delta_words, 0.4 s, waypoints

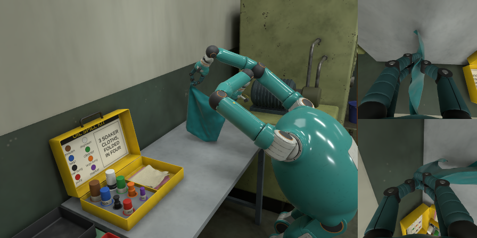R 61 418 1649, -46 80 39, 70 60 -40, 0, tips 0 -2 145, 12 1 146, -12 4 147. L 241 553 1527, -41 87 29, -56 1 -83, 0, tips 0 3 144, 12 0 146, -12 -4 147. Base. Camera 1643, -2 37 93, 100 6 0

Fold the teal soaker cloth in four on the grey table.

R right 2 down 10 away 3 tipaway 4 ccw 8 tipright 2 open 1t500530478i500477486m500473484 L right 19 up 29 near 6 tipnear 4 ccw 1 tipright 6t500471480i500523486m500525485 B500500500
